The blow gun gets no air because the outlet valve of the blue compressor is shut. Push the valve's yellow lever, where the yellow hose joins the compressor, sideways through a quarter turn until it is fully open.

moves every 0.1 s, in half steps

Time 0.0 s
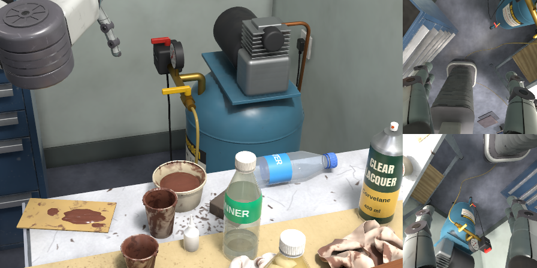C533 R442636543500600500413500549126t500425646i512574647m488574647e440594451 L392614615500600500587500451126t500575645i512426647m488426647e303594624

R497496499 L497498499
R499506516
R500518539 L496496498
R504532563500498500500
R508544582
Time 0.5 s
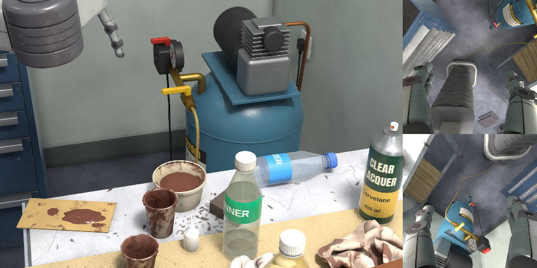C533 R442640550499600500413500549126t500425646i512574647m488574647e443589457 L392614615500600500587500451126t500575645i512426647m488426647e303594624

R509552591502498499500
R509552591502498499500
R511554590502498499500e517444605
R513554586e509444608
R517556585502498499500e503454610
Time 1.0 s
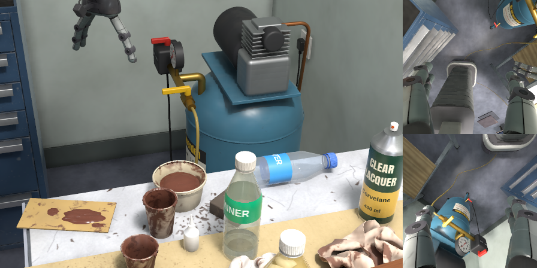C533 R446655573500600499412500548126t500425646i512574647m488574647e449574482 L392614615500600500587500451126t500575645i512426647m488426647e303594624

R519560584e497466612
R518564580503498501500e489474614
R523566576e485488612 L497498499
R530568572503498498500e487520601
R533572565503496498500
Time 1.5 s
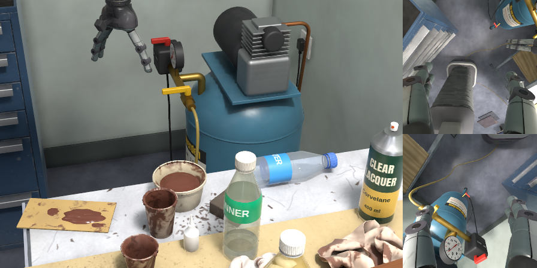C533 R453674596500600499411500546126t500425646i512574647m488574647e446570510 L392614615500600500587500451126t500575645i512426647m488426647e303593624

R533576555
R535568547503498501500e480538577
R529558531e473518577
R522542519e470502566
R513526508e479502544
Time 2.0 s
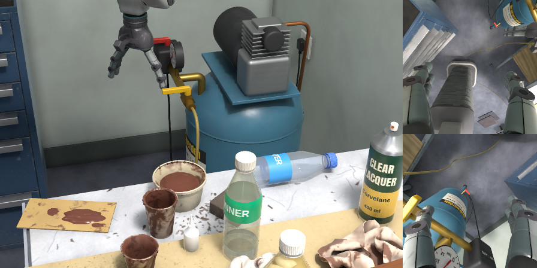C533 R461690605499600499411500545126t500425646i512574647m488574647e441577529 L392614615500600500587500451126t500575645i512426647m488426647e303594624

R508508504
hold
hold
hold
hold
R496494498
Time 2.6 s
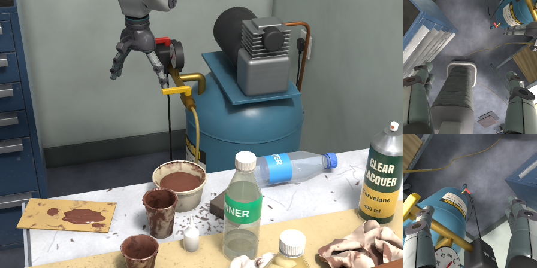C533 R462690605500600500411500545126t500425646i512574647m488574647e440576531 L392614615500600500587500451126t500575645i512426647m488426647e303594624

R494492499
hold
R496494498
hold
hold
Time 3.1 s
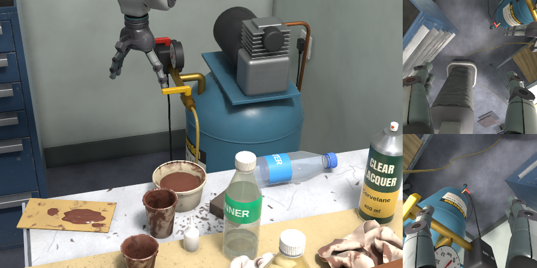C533 R461690605500600500411500545126t500425646i512574647m488574647e440576531 L392614615500600500587500451126t500575645i512426647m488426647e303594624

R504496485
R511498470499498498500
R514498457
R510496452
R520496448
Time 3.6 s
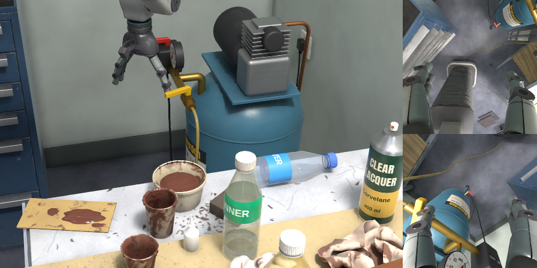C533 R465690597500600500410500544126t500427646i512574647m488574647e442574525 L392614615500600500587500451126t500575645i512426647m488426647e303594624

R526496453t500498499
R534496462t500497499
R536498471
R534498482t500495498
R529496490
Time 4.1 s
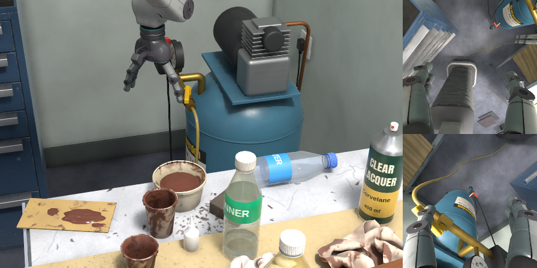C533 R472690589500600500410500544126t500427647i512574647m488574647e445574519 L392614615500600500587500451126t500575645i512426647m488426647e303594624

R524496496t500494498
R517494500t500495498
R508496502t500495498
Rt500495497
R503496501
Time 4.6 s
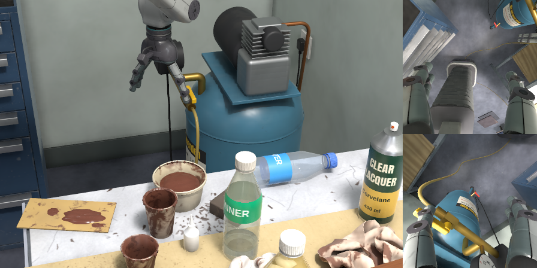C533 R476690589500600499411500545126t500427646i512574647m488574647e445576519 L392614615500600500587500451126t500575645i512426647m488426647e303594624

Rt500493497
R498496501t500493497
R483490497502498499500t500492496
R467482491t500492496
R444456485t500497499
R430432480t500503502e495444467
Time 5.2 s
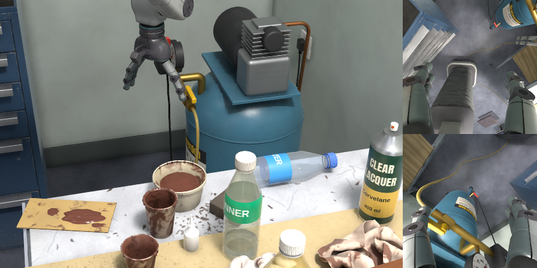C533 R471687587500600500410500544126t500420643i512574647m488574647e445570516 L392614615500600500587500451126t500575645i512426647m488426647e304594624

R429410481t500505503e493440461
R437406483t500504502e490444461
R448406487
R458420488
R475450493
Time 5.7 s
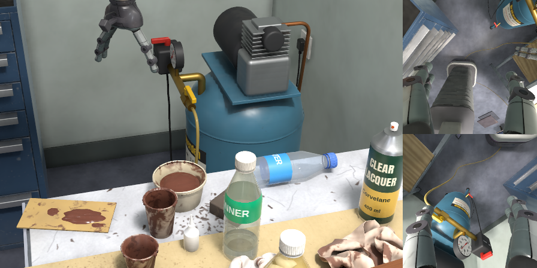C533 R456665583501600501410500544126t500425646i512574647m488574647e442555505 L392614615500600500587500451126t500575645i512426647m488426647e303594624

hold
hold
R497496499
hold
hold
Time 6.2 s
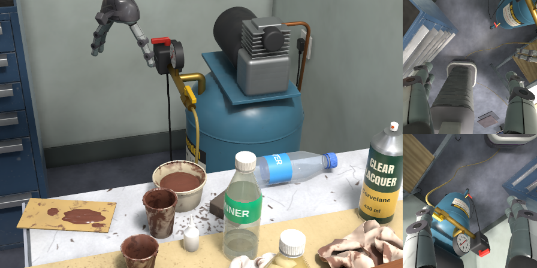C533 R455663583500600500410500544126t500425646i512574647m488574647e441553504 L392614615500600500587500451126t500575645i512426647m488426647e303594624

hold
hold
hold
hold
hold
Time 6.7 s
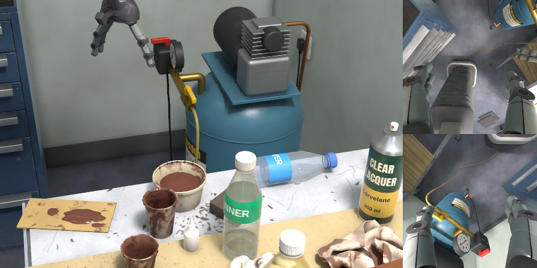C533 R455662583500600500410500544126t500425646i512574647m488574647e441553504 L392614615500600500587500451126t500575645i512426647m488426647e303594624

hold
hold
hold
